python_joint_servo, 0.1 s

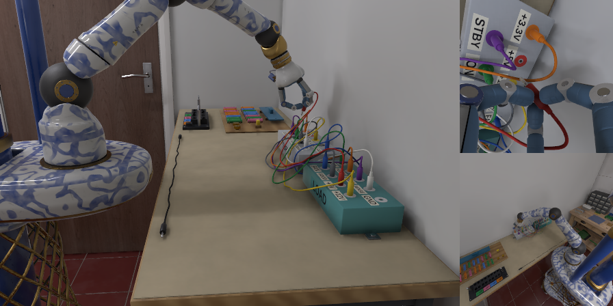R joints -17 42 14 75 -35 41 54, 685 245 1000, 50 0 -86, 86 -10 50, 9, tips 0 -12 131, 12 6 132, -12 5 132. Torso joints 539. Base. Camera 361 -862 1215, 8 95 -31, 100 -8 0
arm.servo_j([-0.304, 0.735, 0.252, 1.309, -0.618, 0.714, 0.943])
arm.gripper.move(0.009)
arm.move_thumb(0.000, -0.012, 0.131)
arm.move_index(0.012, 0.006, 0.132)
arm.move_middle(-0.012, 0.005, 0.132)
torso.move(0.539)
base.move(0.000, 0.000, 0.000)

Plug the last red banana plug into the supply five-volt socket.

arm.servo_j([-0.360, 0.787, 0.140, 1.359, -0.752, 0.521, 1.017])
arm.gripper.move(0.000)
arm.move_thumb(0.000, -0.012, 0.132)
arm.move_index(0.003, 0.004, 0.127)
arm.move_middle(-0.003, 0.004, 0.126)
